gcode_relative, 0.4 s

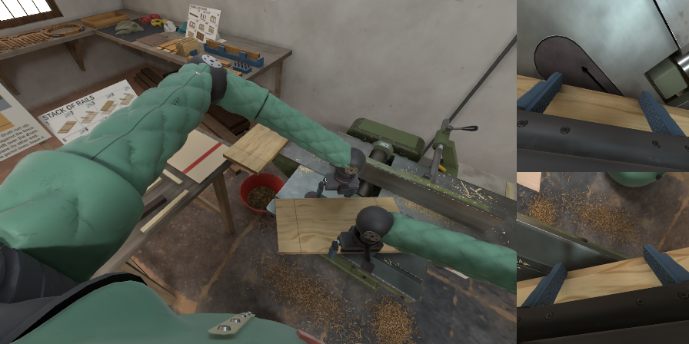R 463 -200 869, -3 -1 -100, -28 96 0, 110. L 684 -136 872, 2 1 -100, 28 -96 -1, 110. Base. Head 16 49. Camera 141 16 1579, 63 18 -76, 27 -96 -1

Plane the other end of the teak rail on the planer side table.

T1 G91 G1 X-1.4 Y-96.0 Z0.6 A0.0 B-0.2 C21.9 S109.7
T2 G91 G1 X-38.9 Y-26.0 Z0.5 A0.1 B0.1 C22.0 S110.0
